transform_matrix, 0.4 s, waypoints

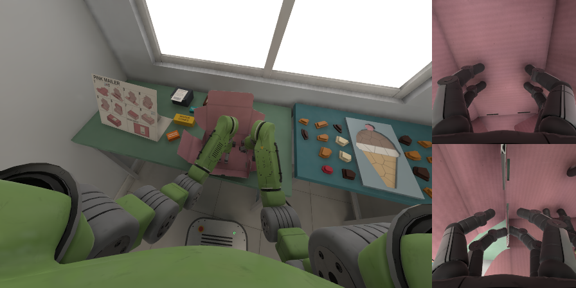R 521 -133 869, 28 0 -96, 0 100 0, 35, tips 18 -22 142, 18 29 143, -18 14 143, -18 0 138. L 500 0 818, -1 -1 -100, 99 -14 -1, 69, tips 19 43 145, 18 -42 146, -18 -42 145, -18 47 146. Base. Head 6 58. Camera 99 6 1562, 53 6 -85, 11 -99 0
right matrix: -0.961 0.005 0.276 0.521 0.005 1.000 0.000 -0.133 -0.276 0.001 -0.961 0.869; gripper: 0.035; thumb: 0.018 -0.022 0.142; index: 0.018 0.029 0.143; middle: -0.018 0.014 0.143; ring: -0.018 0.000 0.138
left matrix: 0.142 0.990 -0.006 0.500 0.990 -0.142 -0.008 0.000 -0.009 -0.005 -1.000 0.818; gripper: 0.069; thumb: 0.019 0.043 0.145; index: 0.018 -0.042 0.146; middle: -0.018 -0.042 0.145; ring: -0.018 0.047 0.146
base: 0.000 0.000 0.000
head: 0.106 1.011

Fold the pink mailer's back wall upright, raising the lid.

right matrix: -0.963 0.004 0.270 0.521 0.004 1.000 -0.003 -0.133 -0.270 -0.002 -0.963 0.866; gripper: 0.036; index: 0.018 0.030 0.143; middle: -0.018 -0.002 0.136; ring: -0.018 0.013 0.130
left matrix: -0.102 0.995 -0.005 0.483 0.994 0.102 -0.036 0.016 -0.035 -0.009 -0.999 0.860; gripper: 0.041; thumb: 0.019 0.028 0.130; index: 0.018 -0.030 0.130; middle: -0.018 -0.029 0.130; ring: -0.018 0.031 0.130
